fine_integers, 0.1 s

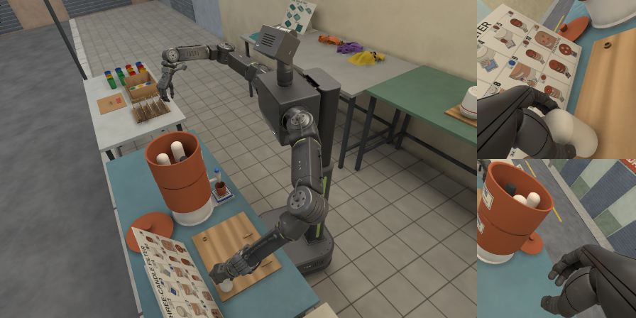R 520 -358 1185, 0 0 -100, 71 71 -1, 22, tips 13 22 105, 20 57 105, 5 56 105, -8 34 56, -18 33 50. L 484 434 812, 0 0 -100, -88 47 0, 44, tips 13 -12 105, 20 -69 106, 5 -69 105, -8 -34 52, -18 -33 48. Base. Camera 456 964 1858, -13 -74 -66, -96 27 -11
52040,-35845,118521,-11995,-28999,66,2211,1256,2177,10490,2019,5670,10502,515,5625,10499,-821,3406,5555,-1804,3254,5011,48385,43405,81228,16140,-26928,13,4388,1292,-1214,10460,1963,-6861,10571,479,-6862,10535,-790,-3409,5233,-1780,-3297,4767,0,0,0

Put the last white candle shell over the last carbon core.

52001,-35855,118538,-11996,-29002,56,2241,1258,2112,10418,2019,5654,10499,512,5630,10496,-827,3378,5521,-1771,3258,4945,48390,43414,87538,16140,-26924,22,2854,1292,-2339,10274,1959,-6182,10471,479,-6068,10331,-790,-3409,5033,-1680,-3397,4567,1,0,1
